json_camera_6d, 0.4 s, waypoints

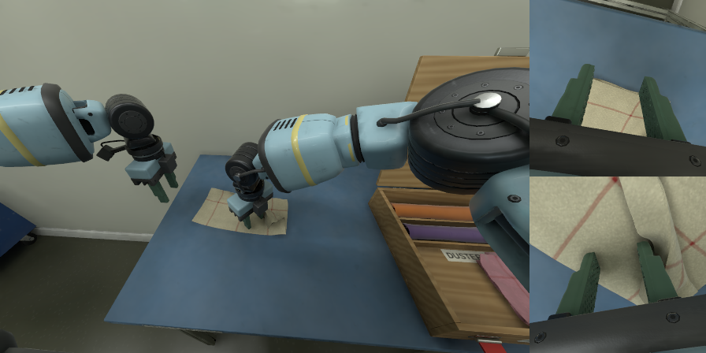R -31 124 512, 3 72 69, 73 -49 48, 37. L -262 39 481, 0 75 66, 8 -66 75, 44. Base. Head 5 42. Camera 449, 0 -74 -67
{"right": {"position": [-0.031, 0.124, 0.512], "rotation": [-0.687, -0.491, 0.536, 0.726, -0.491, 0.482], "gripper": 0.037}, "left": {"position": [-0.262, 0.039, 0.481], "rotation": [-0.997, -0.051, 0.058, 0.077, -0.660, 0.748], "gripper": 0.044}, "base": [0.000, 0.000, 0.000], "head": [0.086, 0.732]}

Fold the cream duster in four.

{"right": {"position": [-0.024, 0.120, 0.518], "rotation": [-0.687, -0.491, 0.535, 0.726, -0.490, 0.483], "gripper": 0.052}, "left": {"position": [-0.262, 0.039, 0.481], "rotation": [-0.997, -0.051, 0.058, 0.077, -0.660, 0.748], "gripper": 0.044}, "base": [0.000, 0.000, 0.000], "head": [0.084, 0.732]}
